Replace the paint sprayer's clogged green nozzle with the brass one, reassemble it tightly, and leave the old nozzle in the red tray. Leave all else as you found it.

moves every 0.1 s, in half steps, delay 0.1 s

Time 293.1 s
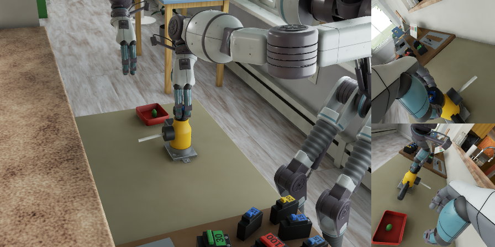C530 R458648610501600495515495401055t521520653i534596655m509596655e520524689 L504659554500600500484500599042t521476653i530413654m506414655e568586494

L500514500500482500500e496502509
L500510500500496500500e497500505
L500504500500518500500e504488493
L501500502502550499500e514500474
L501500502502582499500e530508448
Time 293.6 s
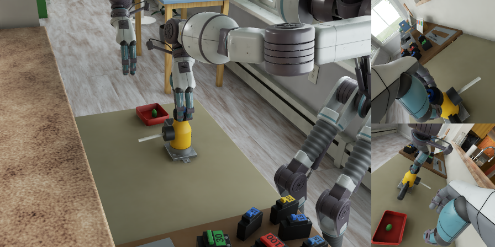C530 R458648609501600495515495401055t521520653i534596655m509596655e519524689 L504661554500600500483500599042t521476653i530413654m506414655e569585494

L501500502502604499500t502477496m500509497
L501500502501612502500
L501500502501602502500
L502500501502582501500
L502500501502556501500
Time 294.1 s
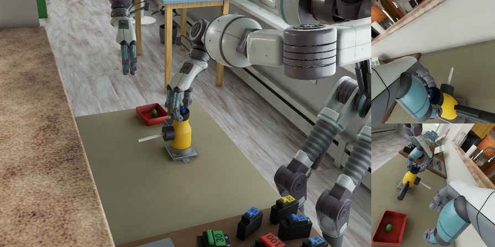C530 R458648610501600495515495401055t521520653i534596655m509596655e519524689 L504661555500600499563500578042t521476653i529413654m505414655e579581478

L502500499502528501500
hold
hold
L504502491500496500500t500482497i500512497m501506498
L507502479500494500500t500494499i500504499m500502499
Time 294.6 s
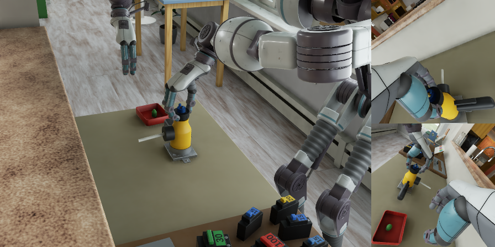C530 R458648610501600495515495401055t521520653i534596655m509596655e519524689 L504661555500600500576500565042t522476653i530413655m505414655e582580474

L509502464500492500500t499500500i499500500m500499500
L508502452500492500500t497500500i499499500
L498502440500492500500t496498500m500497501
L482502441500494500500t500496499i500498500m500498500
L464502450498494501500t502498499i500496500m500496500
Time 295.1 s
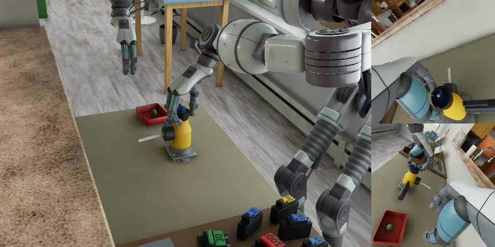C530 R458648609500600495515495401055t521520653i534596655m509596655e519524689 L505661545500600501572500570049t520482654i529412654m506413655e587581468

L452502467498492501500t502501500i500493500m500492500e497498503
L445502490500492500500t503502500i500493500m500492500e479498522
L445500511500492500500t504501500
L453500533498492501500t507502500
L469502552498492501500t507504501
